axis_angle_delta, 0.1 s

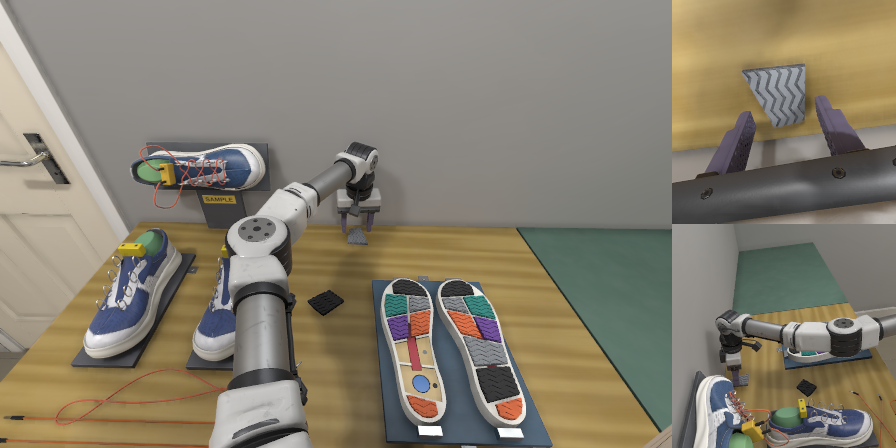R 834 -357 833, 8 -3 -100, 35 94 0, 59. Base. Camera 249 -35 1372, 72 -32 -62, -40 -91 0

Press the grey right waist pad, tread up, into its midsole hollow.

position: 0.0 0.0 -0.2; rotation: -0.05 -0.44 0.90 0.2
base: 0.0 0.0 0.0
